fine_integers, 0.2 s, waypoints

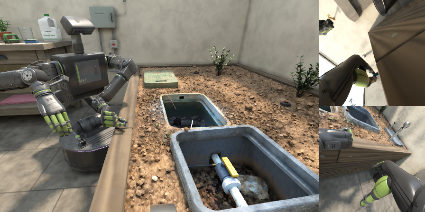R 456 -332 620, 0 0 -100, 100 0 0, 96, tips 15 -12 123, 21 106 124, 4 106 125, -13 107 122, -28 104 102. L 603 -133 600, 92 40 -4, -40 92 0, 0, tips 15 -37 125, 16 -54 126, 6 -44 66, -10 -41 59, -21 -40 54. Camera 1135 -505 979, -59 69 -43, 76 65 -1
45621,-33159,62002,-22177,-22183,-3,9600,1495,-1203,12307,2111,10564,12424,395,10632,12533,-1254,10667,12163,-2815,10435,10223,60272,-13305,59995,-3290,15900,3179,0,1511,-3742,12474,1621,-5410,12582,628,-4351,6645,-984,-4108,5950,-2131,-4028,5413

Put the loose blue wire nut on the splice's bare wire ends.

45625,-33152,62076,-22178,-22182,-9,9600,1492,-1200,12307,2113,10562,12425,393,10631,12533,-1256,10666,12164,-2816,10434,10224,60553,-11725,63574,-3908,16136,3139,1,1608,-4476,12267,1744,-4667,12409,624,-4347,6627,-993,-4123,5913,-2109,-4004,5451
